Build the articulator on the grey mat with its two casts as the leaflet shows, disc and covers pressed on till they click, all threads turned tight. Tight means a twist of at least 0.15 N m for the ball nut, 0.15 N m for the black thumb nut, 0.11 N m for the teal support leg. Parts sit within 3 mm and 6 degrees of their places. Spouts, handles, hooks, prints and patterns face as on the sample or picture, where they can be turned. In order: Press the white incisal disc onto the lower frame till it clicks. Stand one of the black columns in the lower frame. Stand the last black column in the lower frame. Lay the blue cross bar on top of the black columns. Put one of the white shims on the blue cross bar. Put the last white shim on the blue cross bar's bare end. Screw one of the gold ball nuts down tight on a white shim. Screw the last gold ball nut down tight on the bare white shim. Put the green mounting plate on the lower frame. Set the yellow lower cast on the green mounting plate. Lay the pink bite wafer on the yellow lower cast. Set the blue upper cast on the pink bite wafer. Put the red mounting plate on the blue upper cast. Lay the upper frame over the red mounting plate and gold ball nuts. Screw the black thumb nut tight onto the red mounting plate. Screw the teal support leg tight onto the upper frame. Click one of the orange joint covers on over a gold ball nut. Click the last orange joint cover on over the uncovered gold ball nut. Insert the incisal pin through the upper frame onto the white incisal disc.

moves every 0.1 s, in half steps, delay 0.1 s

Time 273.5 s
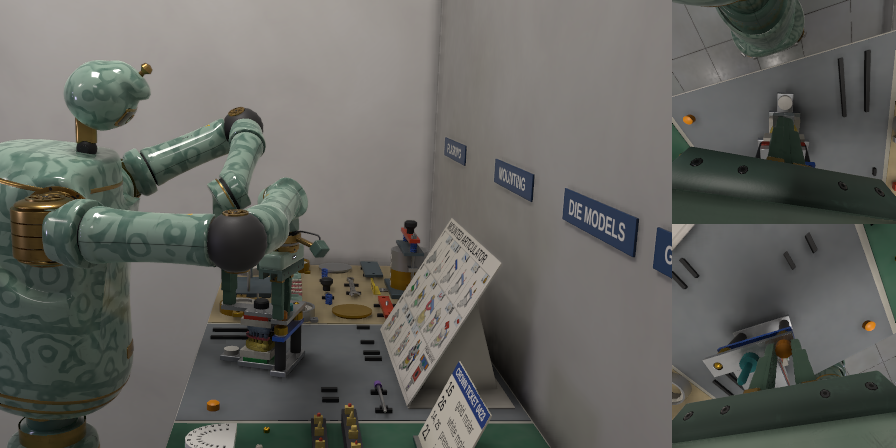C511 R481617608500600499467500406021e468564537 L454616628501600500543500590000e454534696

R498498500 L498500500
hold
R498494500 L498498500
R500480500 L496484502500498500500
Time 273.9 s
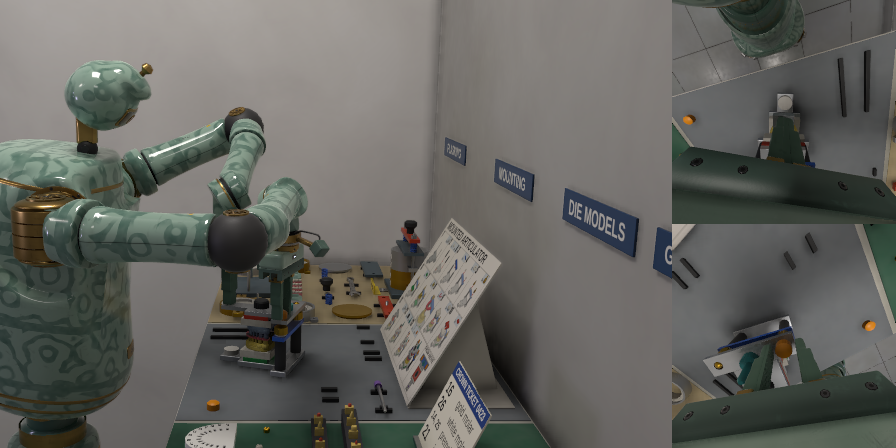C511 R481616608500600499467500406031e468564537 L454615628500600500543500590000e454534696

R496466496 L490470508500494500500
R481468475500496500500 L471470523500482500500
R466480453500492500500 L455480535500472502500
R454500434500490500500 L459500529500472502500
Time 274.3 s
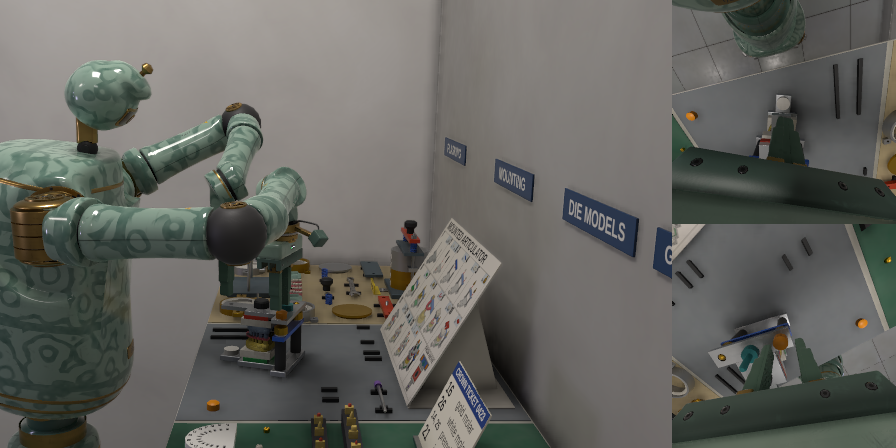C511 R480611606500600500468500405031e467561535 L451611631500600499537500593000e451531699

R447520422500490500503 L471518519500480500500
R447540420500490502500 L486516508500490500500
R448550424498490502503
R452560430498490500500
